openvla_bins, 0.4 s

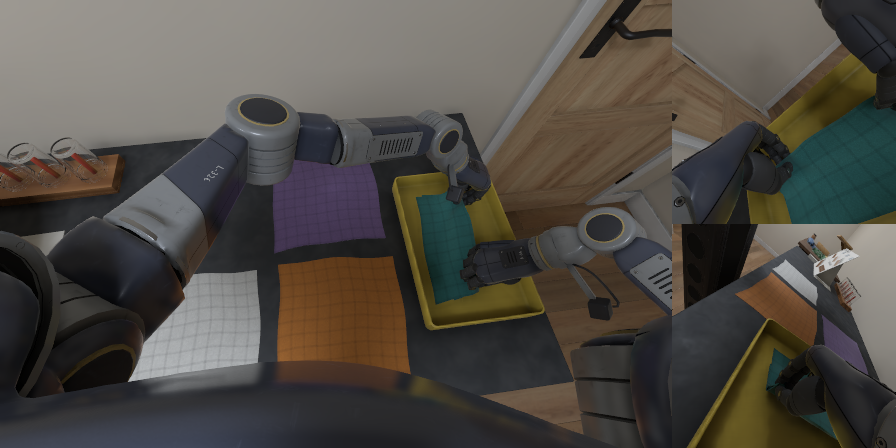R 294 122 624, 0 44 90, -100 3 -1, 0, tips 16 45 122, 21 57 126, 4 55 125, -13 50 122, -28 52 109. L 285 -56 707, 0 44 90, -100 3 -2, 0, tips 17 -45 121, 21 -58 125, 4 -60 124, -12 -55 122, -28 -56 109. Base. Head 6 64. Camera 652, 0 -43 -90

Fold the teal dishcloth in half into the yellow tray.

142 126 128 128 126 121 0 128 128 128 128 128 128 128 128 128 128 128 128 128 128 128 137 127 129 128 125 122 0 128 128 128 128 128 128 128 128 128 128 128 128 128 128 128 128 128 128 128 128
